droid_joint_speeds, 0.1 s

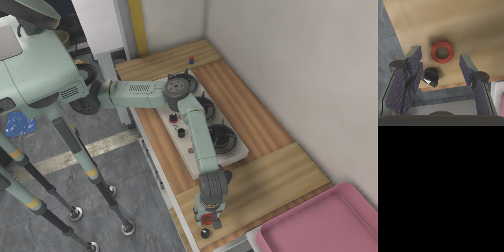R joints 37 99 92 77 80 91 -3, 371 -584 856, -1 1 -100, 93 -36 -1, 55. Torso joints 620. Base. Camera 145 -810 1763, 34 51 -79, 82 -57 -1

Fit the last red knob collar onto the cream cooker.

[0.00, 0.00, 0.00, -0.01, 0.00, 0.00, 0.01, 0.54, 0.000, 0.000, 0.000, 0.00]
